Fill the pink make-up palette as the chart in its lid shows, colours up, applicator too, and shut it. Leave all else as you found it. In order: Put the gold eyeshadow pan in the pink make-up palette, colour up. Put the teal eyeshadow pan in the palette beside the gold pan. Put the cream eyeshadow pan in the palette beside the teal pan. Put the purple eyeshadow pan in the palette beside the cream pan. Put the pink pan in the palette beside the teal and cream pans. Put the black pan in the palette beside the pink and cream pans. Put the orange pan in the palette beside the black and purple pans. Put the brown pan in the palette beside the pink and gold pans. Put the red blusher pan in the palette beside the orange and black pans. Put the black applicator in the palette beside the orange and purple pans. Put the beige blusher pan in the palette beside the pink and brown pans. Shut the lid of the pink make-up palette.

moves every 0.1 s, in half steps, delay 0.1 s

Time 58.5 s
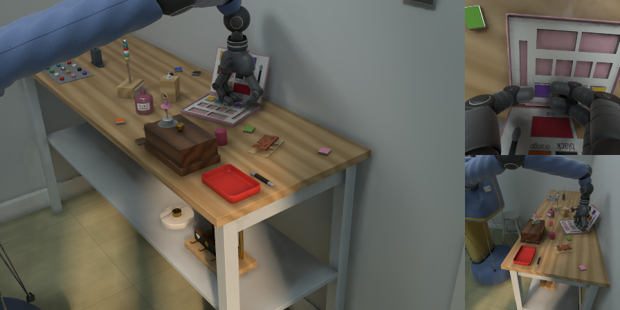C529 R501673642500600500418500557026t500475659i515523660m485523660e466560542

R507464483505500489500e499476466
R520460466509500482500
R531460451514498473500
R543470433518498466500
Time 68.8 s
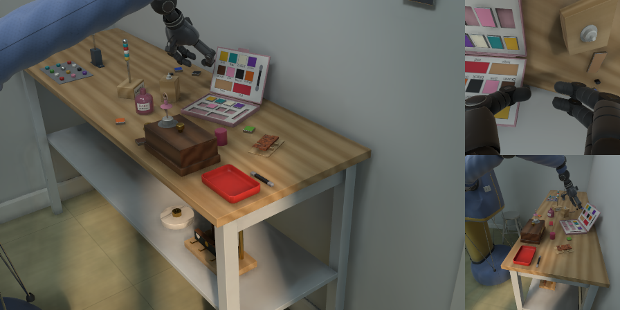C529 R467651683531586541418502557037t500469658i515529660m485529660e460550548

R483534608475496520500e455532645
R492542591473498521500e447538645
R496544578473500519500e440542641
R499544568474500517500
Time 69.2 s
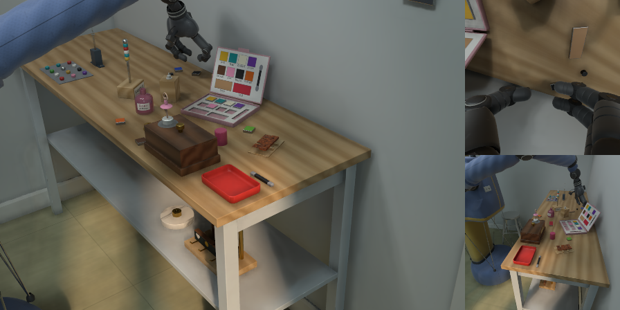C529 R465659704517595526416500555037t500469658i515529660m485529660e449556578

R496548562475500515500
R494542550482500511500
R493536538490500507500
R498522520495500503500
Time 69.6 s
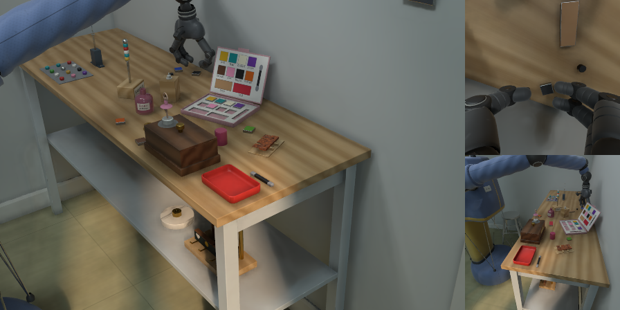C529 R464668714507599511416499555037t500469658i515529660m485529660e437564597

R497512512
hold
hold
hold
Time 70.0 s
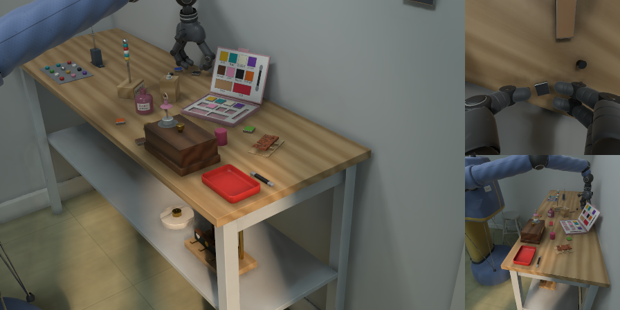C529 R464671718505599509416499555037t500469658i515529660m485529660e433568604

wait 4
R498500499
hold
hold
hold
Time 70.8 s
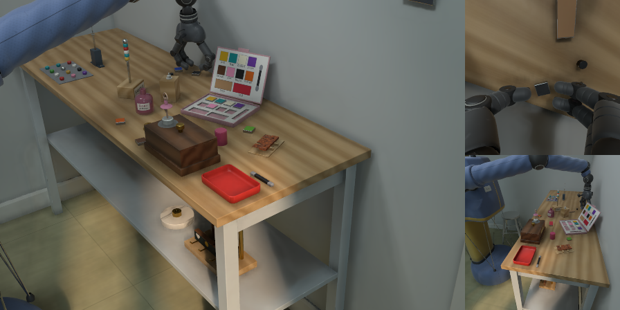C529 R464672718505599509416499555037t500469658i515529660m485529660e434568603

R498508499
R499520502
R499522502
R499516502t500506500i500496500m500496500
